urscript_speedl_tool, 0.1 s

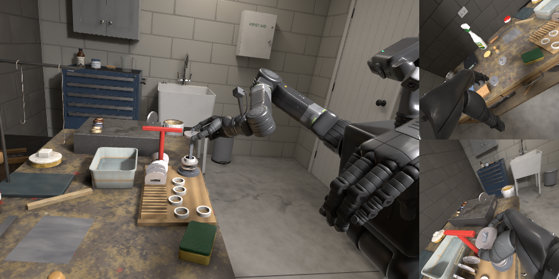R -19 261 824, -85 51 -12, -14 -2 99, 36, tips 15 12 124, 15 81 125, 6 45 62, -10 43 55, -22 42 51. L 232 173 301, 0 100 0, 99 0 16, 96, tips 15 12 123, 21 -106 124, 4 -106 125, -13 -107 122, -28 -104 102. Base. Camera 411, 4 32 95, 99 -12 0

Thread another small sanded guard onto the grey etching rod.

speedl(in_tool([-0.068, -0.002, 0.039, 0.00, 0.00, 0.00]), a=5) # right
rq_move(199) # right
set_thumb([0.000, 0.000, 0.000]) # right
set_index([0.000, 0.000, 0.000]) # right
set_middle([0.000, 0.000, 0.000]) # right
set_ring([0.000, 0.000, 0.000]) # right
set_little([0.000, 0.000, 0.000]) # right
speedl(in_tool([0.000, 0.000, 0.000, 0.00, 0.00, 0.00]), a=5) # left
rq_move(0) # left
set_thumb([0.000, 0.000, 0.000]) # left
set_index([0.000, 0.000, 0.000]) # left
set_middle([0.000, 0.000, 0.000]) # left
set_ring([0.000, 0.000, 0.000]) # left
set_little([0.000, 0.000, 0.000]) # left
set_base([0.000, 0.000, 0.00])
